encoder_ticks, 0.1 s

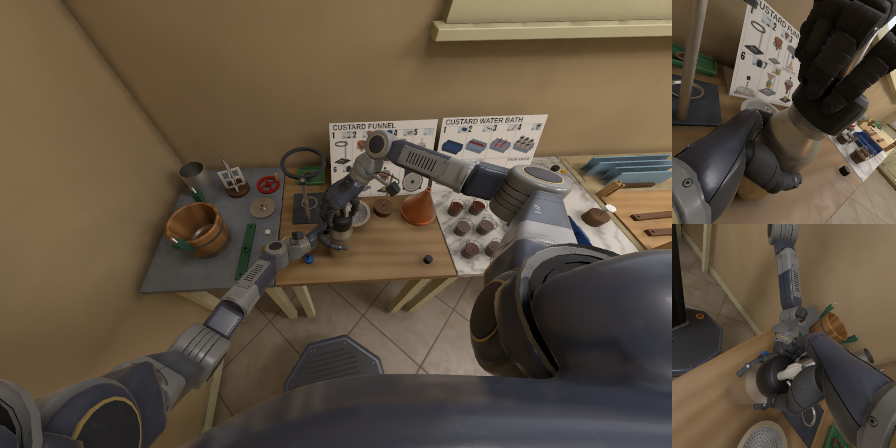R joints 41 73 -93 76 110 -71 -76, 474 -119 212, 0 -1 -100, -23 97 -1, 61, tips 15 10 124, 22 86 125, 4 87 125, -13 79 122, -27 81 109. L joints 10 23 -51 49 116 -37 -33, 471 -130 94, -29 -89 -35, -95 30 0, 65, tips 15 -7 124, 21 -85 125, 5 -88 125, -12 -90 122, -27 -90 109. Torso joints 720. Base. Head -13 57. Camera 101 -17 768, 53 -12 -84, -22 -98 0
2517,2878,987,2909,3298,1242,1186,61,15,10,124,22,86,125,4,87,125,-13,79,122,-27,81,109,2159,2315,1462,2604,3372,1629,1677,65,15,-7,124,21,-85,125,5,-88,125,-12,-90,122,-27,-90,109,720,0,0,2048,1904,2694

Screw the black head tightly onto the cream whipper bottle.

2606,2879,935,3044,3187,1430,1500,46,20,65,104,20,53,118,5,66,121,-12,73,121,-27,81,109,2157,2316,1463,2602,3373,1629,1679,50,17,-61,108,20,-58,122,5,-73,122,-12,-81,121,-26,-86,110,720,0,0,2048,1904,2692
